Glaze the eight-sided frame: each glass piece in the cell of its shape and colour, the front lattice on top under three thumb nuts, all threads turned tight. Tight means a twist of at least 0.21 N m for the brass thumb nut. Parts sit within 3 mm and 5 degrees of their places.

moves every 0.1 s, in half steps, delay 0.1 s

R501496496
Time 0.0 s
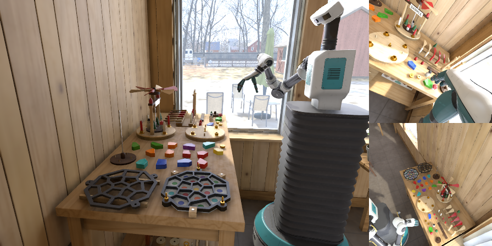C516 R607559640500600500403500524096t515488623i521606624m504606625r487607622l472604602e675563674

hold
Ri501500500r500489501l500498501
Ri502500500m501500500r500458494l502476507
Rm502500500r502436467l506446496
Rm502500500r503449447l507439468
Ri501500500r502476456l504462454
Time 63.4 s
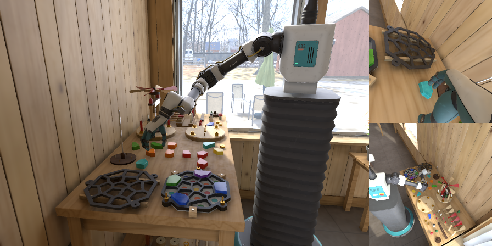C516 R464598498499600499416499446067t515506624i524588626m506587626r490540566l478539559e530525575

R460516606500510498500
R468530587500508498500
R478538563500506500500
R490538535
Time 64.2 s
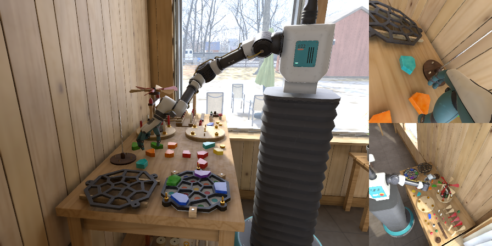C516 R456608517500600500413500451067t515506624i524588626m506587626r490540566l478539559e531522579

hold
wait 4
R502510498t500505500i500496500m500495500
R504526499
R504532499i500496500m500495500
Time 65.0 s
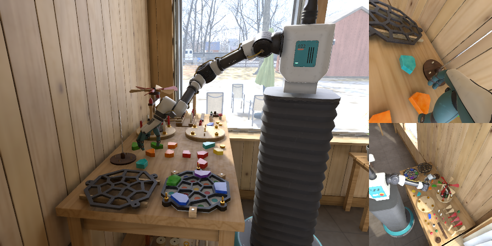C516 R456610517500600500413500451060t515509624i524585626m506584626r490540566l478539559e532526578

R504524499t500504500i500496500m500495500
R503512497t500504500i500496500m500495500
Rt500504500i500495500m500495500
R502498498t500504500i500495500m500494500
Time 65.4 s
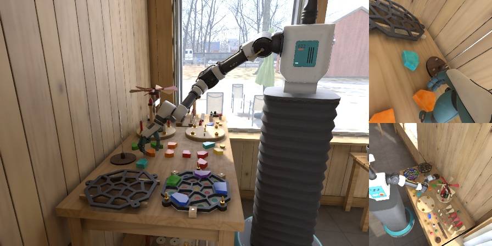C516 R456614517500600500413500451051t515513624i524580626m506578626r490540566l478539559e535531576

Rt500504500i500495500m500494500
Rt500504500i500494500m500494500
Rt500504500i500494500m500499500
Rt500499500i500494500
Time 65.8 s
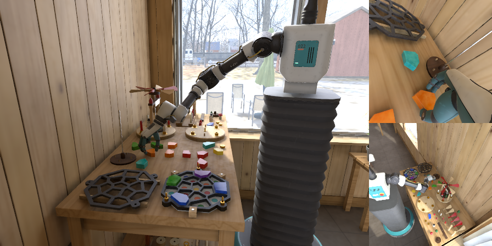C516 R456614517500600500413500451042t515516625i524573626m506573626r490540566l478539559e535531576

Ri500494500
Ri500494500
Ri500494500
Ri500494500
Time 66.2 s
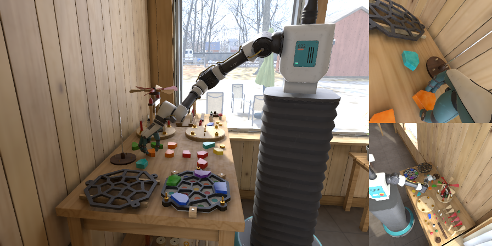C516 R456614517500600500413500451041t515515625i524567626m506574626r490540566l478539559e535531576

R504488499t500505499i500498499m500497499
R505476497t501511499i499497499m500495499r500500498l501500498
R513460487500506500500t500509499i499499499m500496499r500500497
R525450471500518500500t500508499i499497499m500497499l501500497
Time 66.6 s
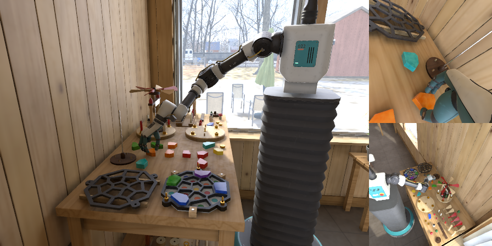C516 R457611516500600500412499452029t516522624i523563625m506570625r490540564l479539558e533527578

R542452452500528500500t500506499i500496499m500496499r500500497
R553458440500534500500t500506499i500495499m500496499r500500497l501500498
R558468433500538500500t500501501i501498501m500497501r500500503l500500503
R559472431500540498500t500501501i500499501m500498501
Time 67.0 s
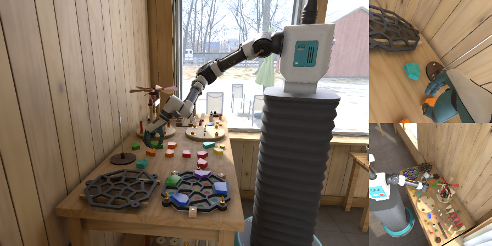C516 R464604508499600500405499468020t515528623i523559624m506566624r490540561l479539556e532525578

R559476429500542498500i500498501m500497501
R559476429500540500500t500503500i500496500m500496500
R559478431502540500500t500504500i500495500m500496500r500500501
R556478433502538500500i500495500m500495500
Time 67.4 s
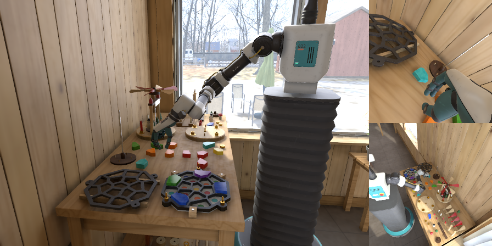C516 R475600495500600499400500494016t515529624i524557625m506563625r490540566l479539559e540542569

R551480440502536498500t500503500i500495500m500496500
R544484451500528498500t500503500i500496500m500495500
R530488468500518500500t499503500m500495500
Rt499503500m500495500
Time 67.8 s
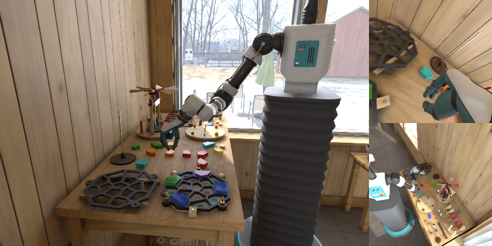C516 R484597484500600500401500517005t515533624i524551626m506556625r490540566l479539559e552557549

R505496497t500504501m500495500
Rm500496500
R502496500500500500500t500505500
R500498500t500497500i500508500m500508500
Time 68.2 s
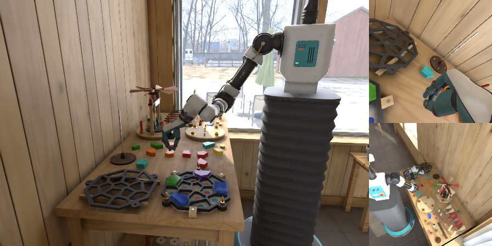C516 R485596483500600500402500518000t515537625i524550626m506551625r490540566l479539559e552558548

R497498505500498500500t500484500i501520500m500519500
R491502514500496500500t500472500i503532500m500531500
R482504527500490500500t500475500i500526500
R473508537500486500500i499516500m500516500
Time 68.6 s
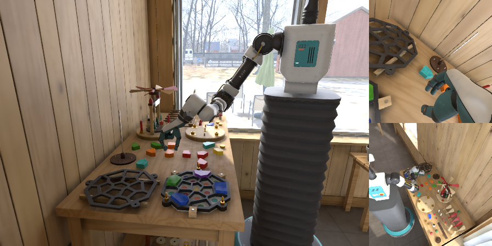C516 R483597486500600500401500515049t515515625i525579626m506579625r490540566l479539559e550556551

R465510545500484500500
R462512551500482500500
R459514552500480500500
R461512553500480500500
